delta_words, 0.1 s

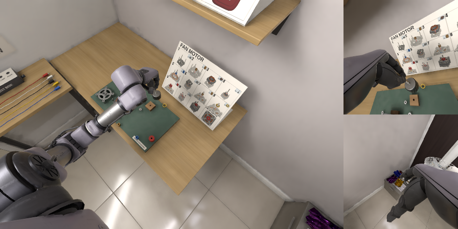R 431 586 -134, 12 94 32, 94 0 -35, 96, tips 15 -12 123, 26 105 124, 5 106 125, -16 106 122, -40 102 103. L -77 597 446, 11 99 7, -38 11 -92, 0, tips 15 -41 124, 21 -51 124, 5 -55 125, -12 -43 56, -28 -41 50. Base. Head 43 63. Camera 834, 0 89 45, 100 0 0

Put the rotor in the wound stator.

R left 2 down 1 L left 2 up 1t502488496i499505498m500511494r500500500l500500500 B467543501
